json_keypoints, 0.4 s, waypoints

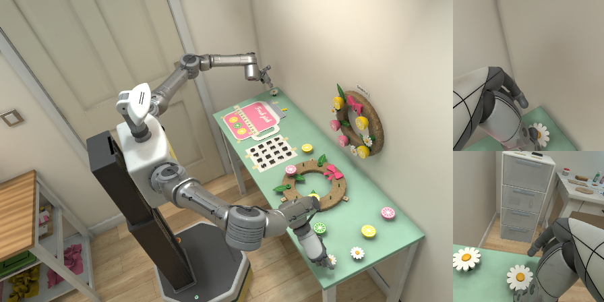R 495 -580 56, 37 -9 -92, -25 -97 0, 39, tips 12 13 134, 16 89 135, 7 47 80, -11 43 71. L 815 480 90, 46 -11 -88, -24 -97 0, 21, tips 15 -24 122, 17 -77 123, 7 -47 80, -11 -43 71. Base. Camera 155 -1113 1301, 13 71 -70, 90 -37 -21
{"right": {"points": [449.9, -569.0, 166.5, 501.8, -551.6, 55.7, 487.3, -608.7, 55.6], "thumb": [12.4, 12.8, 133.9], "index": [16.4, 88.9, 135.3], "middle": [6.6, 46.9, 80.2], "ring": [-10.6, 43.2, 71.4]}, "left": {"points": [760.1, 493.6, 196.3, 810.0, 460.2, 90.4, 819.7, 500.2, 90.3], "thumb": [15.4, -24.5, 121.9], "index": [17.2, -76.6, 123.3], "middle": [7.1, -46.9, 80.0], "ring": [-10.9, -43.3, 71.3]}, "base": [0.0, 0.0, 0.000]}

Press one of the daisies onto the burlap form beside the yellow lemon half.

{"right": {"points": [452.8, -568.3, 155.0, 504.1, -550.7, 43.9, 489.8, -608.0, 43.9], "thumb": [12.5, 12.8, 133.9], "index": [16.3, 89.1, 135.3], "middle": [6.6, 46.9, 80.3], "ring": [-10.7, 43.2, 71.5]}, "left": {"points": [760.3, 493.7, 196.2, 810.2, 460.4, 90.3, 819.9, 500.2, 90.3], "thumb": [15.4, -25.0, 121.9], "index": [17.0, -76.7, 123.2], "middle": [7.1, -47.0, 80.1], "ring": [-10.9, -43.2, 71.4]}, "base": [0.1, 0.2, 0.000]}
